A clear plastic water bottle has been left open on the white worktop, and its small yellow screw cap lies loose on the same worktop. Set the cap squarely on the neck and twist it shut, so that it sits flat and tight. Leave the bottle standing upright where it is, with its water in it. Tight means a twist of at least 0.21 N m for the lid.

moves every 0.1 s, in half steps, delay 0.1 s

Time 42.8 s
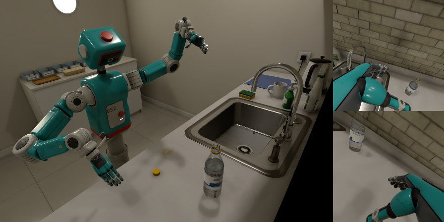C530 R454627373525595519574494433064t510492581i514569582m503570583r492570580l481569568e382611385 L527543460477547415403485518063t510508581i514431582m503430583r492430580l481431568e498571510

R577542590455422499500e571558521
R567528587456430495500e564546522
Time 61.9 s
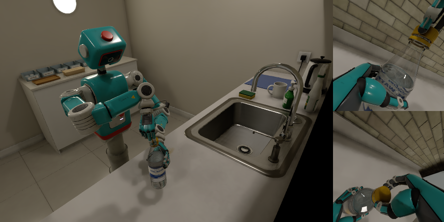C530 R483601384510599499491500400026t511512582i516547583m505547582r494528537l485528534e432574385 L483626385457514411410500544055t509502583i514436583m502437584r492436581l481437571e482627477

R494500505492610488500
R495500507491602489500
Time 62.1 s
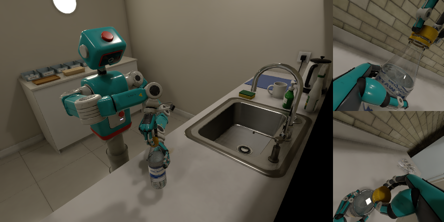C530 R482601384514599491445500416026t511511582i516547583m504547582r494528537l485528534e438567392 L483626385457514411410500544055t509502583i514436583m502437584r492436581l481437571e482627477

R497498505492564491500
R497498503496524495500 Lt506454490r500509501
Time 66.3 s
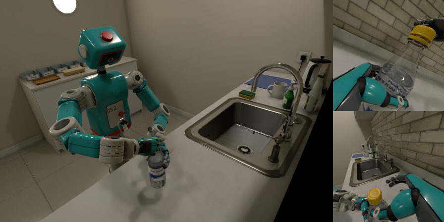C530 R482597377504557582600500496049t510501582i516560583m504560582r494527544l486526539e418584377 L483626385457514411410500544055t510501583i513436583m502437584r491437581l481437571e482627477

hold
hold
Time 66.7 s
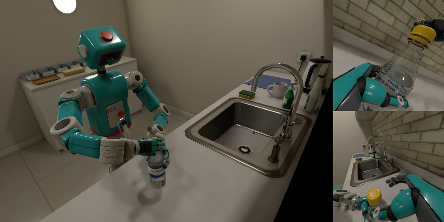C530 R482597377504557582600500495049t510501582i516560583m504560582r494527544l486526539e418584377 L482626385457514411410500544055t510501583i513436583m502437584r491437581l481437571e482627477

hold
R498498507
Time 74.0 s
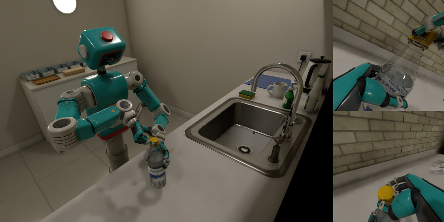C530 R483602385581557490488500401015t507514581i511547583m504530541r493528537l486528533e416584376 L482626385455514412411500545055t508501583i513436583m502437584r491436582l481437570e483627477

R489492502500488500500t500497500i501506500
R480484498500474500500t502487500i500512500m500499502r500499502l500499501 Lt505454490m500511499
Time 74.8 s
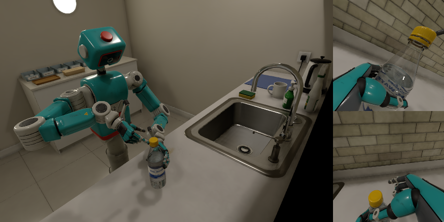C530 R476595383578557524530500405041t509496582i510565583m504529549r493527542l485526537e393580374 L482625385457514411410500544055t509501583i513436583m502437584r491436582l481437570e482627477

Rl501499502
hold
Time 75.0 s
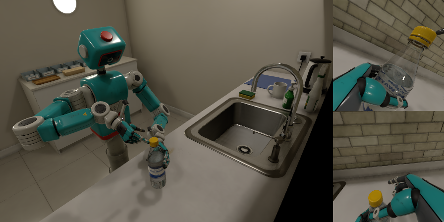C530 R476595383578557525530500405040t510497582i510564583m504529549r493526543l486526538e393580374 L482625385457514411410500544055t509501583i513436583m502437584r491436582l481437570e482627477

hold
R490484498498494507500 L503488503
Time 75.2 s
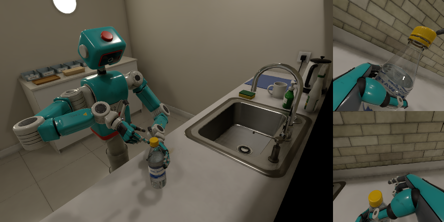C530 R476595383578557525530500405040t510497582i510565583m504529549r493526544l486525539e393580374 L483625385457514411410500544055t509501583i513436583m502437584r491436582l481437570e482627477

R482470492496488511500 L507478502500498500500
R480464489495484515500 L520472499500494500500
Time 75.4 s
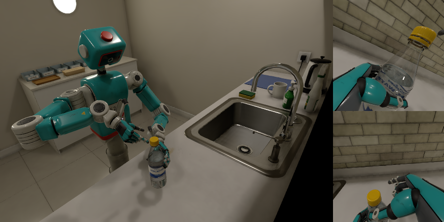C530 R474592381575561527534500406040t510497582i510565583m504529549r493526544l486525539e391578374 L483624384457514411410500543055t509501583i513435583m502437584r491436582l481437570e483626476

R480464489495482515500 L533472495500488500500
R482464489493482514500 L557472490500482500500
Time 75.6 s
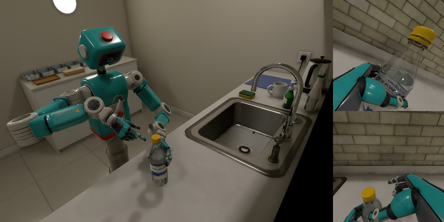C530 R472589380569566530540500408040t510497582i510565583m504529549r493526544l486525539e389576375 L487621384461514409408500540055t509501583i513435583m502437584r491436582l481437570e485625475

R484464487493482514500 L576474485498476501500
R484464485493482514500 L588482483500472500500
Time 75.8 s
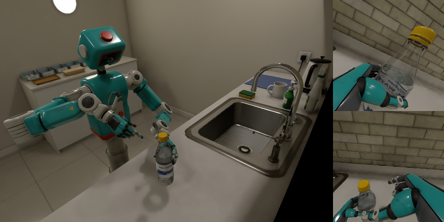C530 R471586379565568532544500410040t510497582i510565583m504529549r493526544l486525539e388575375 L492619382466514407406500535055t509501583i513435583m502437584r491436582l481437570e485624474

R484462485493484514500 L591488483500472500500
R478458487490488516500 L592496482499470498500e505480459
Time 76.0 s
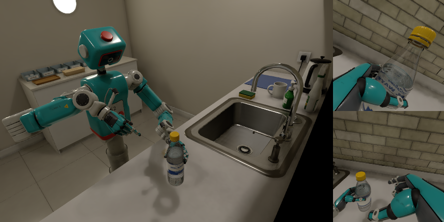C530 R469583376560572535550500413040t510497582i510565583m504529549r493526544l486525539e388574375 L502618380475514404403500525055t509501583i513435583m502437584r491436582l481437570e486623471

R474452488489494518500 L591502483499470498500
R478458490492498515500 L588508483500472500500
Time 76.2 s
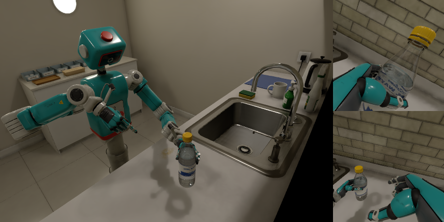C530 R467578375554577534553500415040t510497582i510565583m504529549r493526544l486525539e388572376 L513618378486514402401501514055t509501583i513435583m502437584r491436582l481437571e487621468

R485470495493500511500 L584514484500472500500
R492484499495500507500 L566518488500478500500
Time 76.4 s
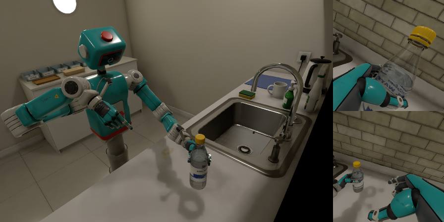C530 R465574373550580532554500416040t510497582i510565583m504529549r493526544l486525539e388570376 L522619376496514401400500504055t509501583i513435583m502437584r491436582l481437571e486619463

L544522493500484500500
R498498504 L527520498500490500500
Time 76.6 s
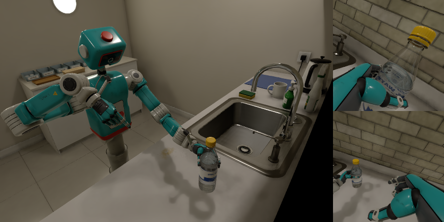C530 R464573373548582531554500416040t510497582i510565583m504529549r493526544l486525539e389569376 L529621375503514401400500497055t509501583i513435583m502437584r491436582l481437571e484617457

L511520501
L504514505500498500500
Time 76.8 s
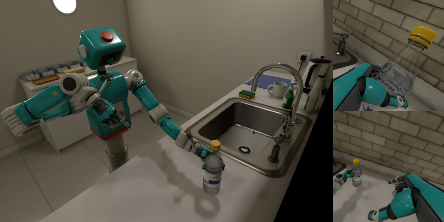C530 R464573373548582531553500416040t510497582i510565583m504529549r493526544l486525539e388569376 L532624374506514401400500494055t509501583i513435583m502437584r491436582l481437571e481615451

L498510507
hold
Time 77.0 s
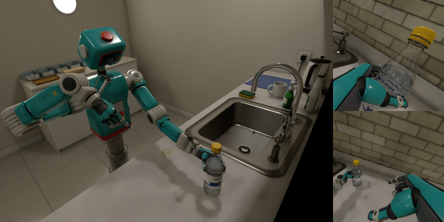C530 R464573373548582531553500415040t510497582i510565583m504529549r493526544l486525539e389569376 L532626374506514401400501494055t509501583i513435583m502437584r491436582l481437570e480614449

hold
hold
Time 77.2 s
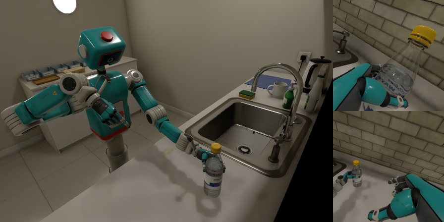C530 R464573373548582531553500416040t510497582i510565583m504529549r493526544l486525539e389569376 L532626374506514401400501494055t509501583i514436583m502437584r491436582l481437570e480614449

hold
hold
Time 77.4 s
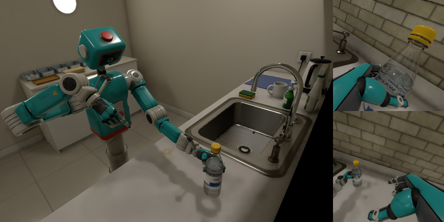C530 R464573373548582531553500416040t510497582i510565583m504529549r493526544l486525539e389569376 L532626374506514401400501494055t510501583i514436583m502437584r491436582l481437570e480614449

hold
R500498503
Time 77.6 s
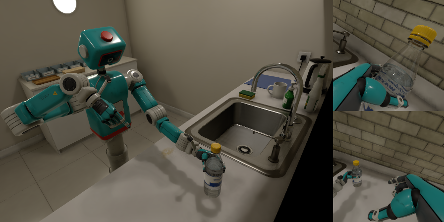C530 R464573373548582531553500416040t510497582i510565583m504529549r493526544l486525539e389569376 L532626374507514401400501494055t510501583i514436583m502437584r491436582l481437570e480614449

hold
hold
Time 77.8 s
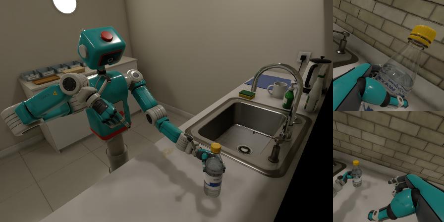C530 R464573373548582531553500416040t510497582i510565583m504529549r493526544l486525539e389569376 L532626374507514401400501494055t510501583i514436583m502437584r491436582l481437570e480614449

L497498505t503464496i499520501m501508500r500505501l500501500
Lt501488501i500507501m500503500r500502500
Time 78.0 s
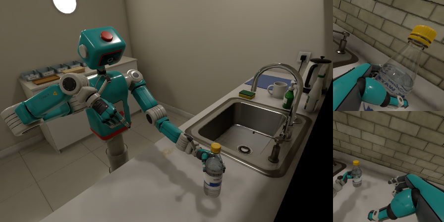C530 R464573373548582531553500416040t510497582i510565583m504529549r493526544l486525539e389569376 L532626374507514401400501494055t510501583i514435583m502436584r492436582l481437571e479614449

Lt500501500i500499500m500499500r500499500l500499500
Lt499503500i500497500m499497500r500497499l499497499
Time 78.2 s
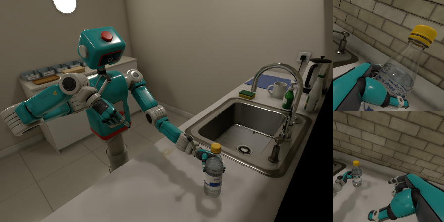C530 R464573373548582531553500416040t510497582i510565583m504529549r493526544l486525539e389569376 L532626374507514401400501493059t510504582i514434583m503436584r492435581l482437570e479614449

Lt499503499i500496499m499495499r500495498l499496498
R500498503 Lt499510495i500485490m500481490r500483491l497483487
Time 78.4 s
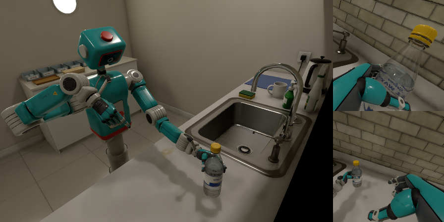C530 R464573373548582531553500416040t510497582i510565583m504529549r493526544l486525539e389569376 L532626374507514401400501494063t510508581i514430582m502433584r492432581l481435569e479614448

Lt499518488i499479484r500482490l498482485
Lt498520482i499482484m501484489l499487488
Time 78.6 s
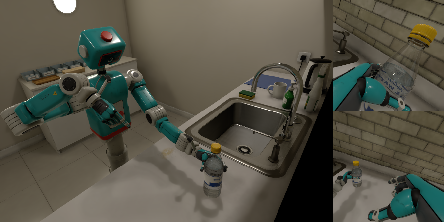C530 R464573372548582531553500415040t510497582i510565583m504529549r493526544l486525539e389569376 L532626374506514401400501494063t510515577i514419575m502420577r492420575l479422561e479614448

Lt500511490i500492494r500492494
Lt501502498i500500501l500498497
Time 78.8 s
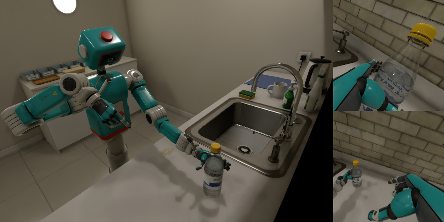C530 R464573372548582531553500415040t510497582i510565583m504529549r493526544l486525539e389569376 L532626373506514401400500494063t509525569i514410567m503414572r492414571l479418556e479614448

hold
Li500502502r500499499
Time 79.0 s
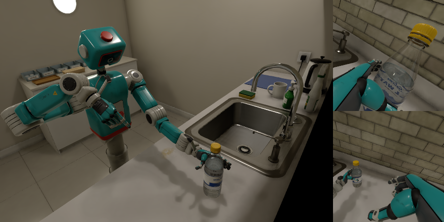C530 R464573372548582531553500415040t510497582i510565583m504529549r493526544l486525539e389569376 L532626374506514401400500494063t510525570i514411569m503413571r492412569l479417554e479614448

L501494510
L504488520499498498500
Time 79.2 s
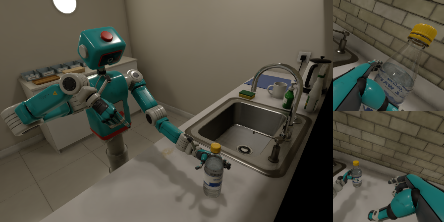C530 R464573372548582531553500415040t510497582i510565583m504529549r493526544l486525539e389569376 L532626374506514401400500494063t510525570i514412570m503413571r492412569l479417554e479614448

L501490528
L494494539500500500500
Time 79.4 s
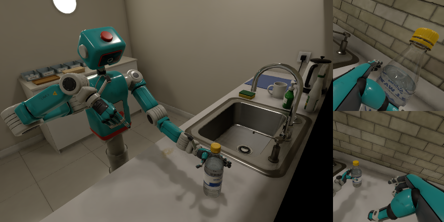C530 R464573372548582531553500415040t510497582i510565583m504529549r493526544l486525539e389569376 L533625376507513401400501493063t510525570i514412570m503413571r492412568l479417554e481616452

L492492552501502502500e533524566
L492490567e535522581
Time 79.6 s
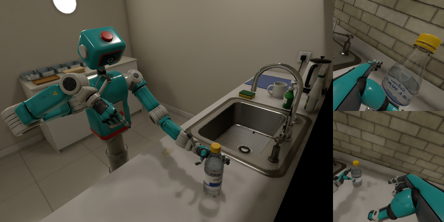C530 R464573372548582531554500416040t510497582i510565583m504529549r493526544l486525539e389569376 L532625381507514401400501493063t510525570i514412570m503413571r492412568l479417554e484620460

L494488579e529518586
L495486583e520512585
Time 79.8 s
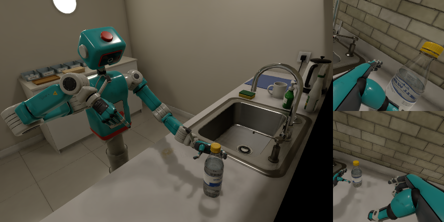C530 R464573373548582531554500416040t510497582i510565583m504529549r493526544l486525539e389569376 L532624386507514401400500493063t510525570i514412570m503413571r492412568l479417554e486621465

L495486583e517504581
L496486575
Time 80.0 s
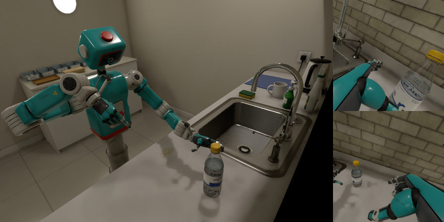C530 R464573373548582531553500416040t510497582i510565583m504529549r493526544l486525539e389569376 L531623397507514401400500493063t510525570i514412570m503413571r492412568l479417554e488623479

L495490559
L497494534
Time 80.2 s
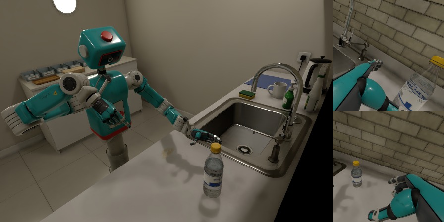C530 R464573373548582531553500416040t510497582i510565583m504529549r493526544l486525539e389569376 L530622402507514401400500493063t510525570i514412570m503413571r492412568l479417554e489622483

L499496514
hold
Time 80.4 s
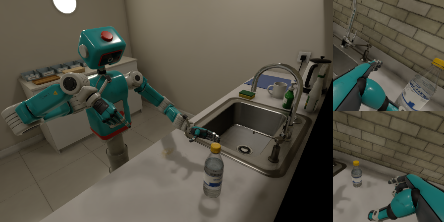C530 R464573373548582531553500416040t510497582i510565583m504529549r493526544l486525539e389569376 L530622405507514401400500493063t510525570i514412570m503413571r492412568l479417554e489622487

hold
hold
